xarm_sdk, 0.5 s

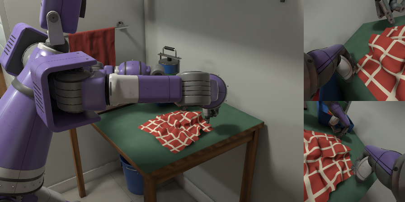R 655 -93 822, 6 6 -100, 77 64 8, 0, tips 21 44 80, 18 48 125, 6 43 74, -10 40 67. L 684 107 793, 8 -4 -100, -90 43 -9, 0, tips 21 -44 80, 17 -49 124, 6 -44 74, -10 -40 66. Base. Camera -158 -909 1461, 49 76 -43, 83 -56 -2
right.set_servo_cartesian([655.3, -93.5, 821.9, 175.3, -0.5, 129.8])
right.set_gripper_position(0)
right.move_thumb(21.2, 44.4, 80.4)
right.move_index(17.6, 48.1, 124.7)
right.move_middle(6.4, 43.4, 74.3)
right.move_ring(-10.0, 40.4, 66.6)
left.set_servo_cartesian([683.7, 106.9, 793.3, -174.9, -0.1, -115.3])
left.set_gripper_position(0)
left.move_thumb(21.0, -44.3, 80.1)
left.move_index(17.1, -48.8, 124.1)
left.move_middle(6.1, -43.6, 74.2)
left.move_ring(-9.8, -40.0, 66.3)
base.move(0.0, 0.0, 0.0)

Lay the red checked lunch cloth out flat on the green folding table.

right.set_servo_cartesian([656.0, -94.2, 790.5, 175.1, -0.2, 129.7])
right.move_thumb(21.2, 43.7, 80.4)
right.move_index(17.6, 47.9, 124.9)
right.move_middle(6.4, 43.4, 74.2)
right.move_ring(-10.0, 40.4, 66.5)
left.set_servo_cartesian([683.7, 107.8, 791.1, -175.1, -0.1, -115.2])
left.move_thumb(21.1, -43.9, 80.2)
left.move_index(17.2, -47.0, 124.1)
left.move_middle(6.1, -43.8, 74.2)
left.move_ring(-9.8, -40.0, 66.2)
